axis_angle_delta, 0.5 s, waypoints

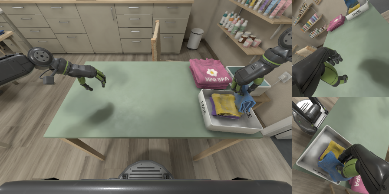R 410 -433 156, -5 -46 -89, 9 88 -46, 7, tips 16 39 123, 21 60 125, 4 61 125, -13 57 122, -27 57 110. L 479 244 117, 5 -13 -99, -36 92 -14, 46, tips 15 -17 124, 21 -77 125, 4 -78 126, -13 -78 122, -28 -80 109. Base. Head 0 52. Camera 97 -1 522, 62 0 -79, 0 -100 0

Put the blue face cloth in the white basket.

right position: 0.0 3.9 -3.6; rotation: 0.99 -0.10 -0.03 10.5; gripper: 0.0; thumb: 0.2 1.9 -0.9; index: -0.1 -1.3 -0.5; middle: 0.0 -0.6 -0.2; ring: 0.0 -0.2 -0.1; little: 0.0 0.0 0.0
left position: 0.0 0.0 0.0; rotation: -1.00 0.03 -0.03 0.1; gripper: 4.6; thumb: 0.0 0.0 0.0; middle: 0.0 0.0 0.0; ring: 0.0 0.0 0.0; little: 0.0 0.0 0.0
